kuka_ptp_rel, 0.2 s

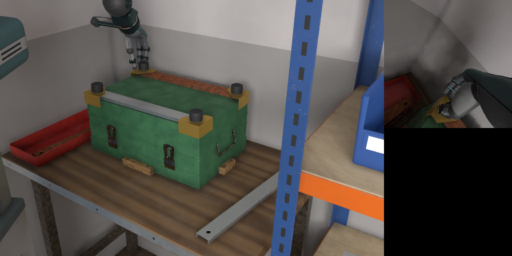R joints 16 63 86 -6 0, 687 -169 203, 0 0 -100, 96 -28 0, 27, tips 15 26 124, 21 68 125, 4 67 125. Torso joints 794. Base. Camera -583 -465 634, 88 9 -46, 9 -100 -1

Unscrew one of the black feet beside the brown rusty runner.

PTP_REL {A1 1.58, A2 -0.05, A3 0.26, A4 -0.03, A5 0.05}
GRIP(30.5)
SET_thumb({thumb_x 0.1, thumb_y -3.2, thumb_z -0.1})
SET_index({index_x 0.0, index_y 3.2, index_z -0.1})
SET_middle({middle_x 0.0, middle_y 4.4, middle_z 0.1})
